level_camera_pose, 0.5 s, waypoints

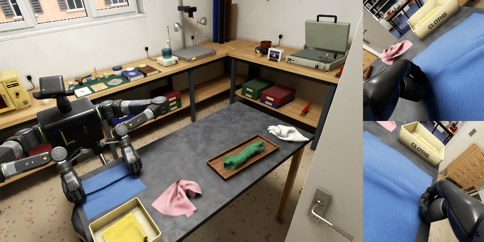R -527 810 665, 7 100 0, 54 -4 -84, 0, tips 16 44 120, 20 58 124, 4 60 123, -13 60 122, -27 62 109. L -325 810 798, -2 100 -6, -55 4 84, 0, tips 17 -43 120, 21 -58 124, 4 -60 123, -12 -58 122, -28 -60 109. Base. Camera 823, -4 54 84, 100 8 0
R368702416507600500554496416000t500500500i500500500m500500500r500500500l500500500 L419702450498600494445504584000t500500500i500500500m500500500r500500500l500500500 B500500500

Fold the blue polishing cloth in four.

R368703416506600500554496416007t499492504i501500501m500500502r500495500l500495500 L419703450497600494445504584009t498509504i500500501m500500501r500503500l500502500
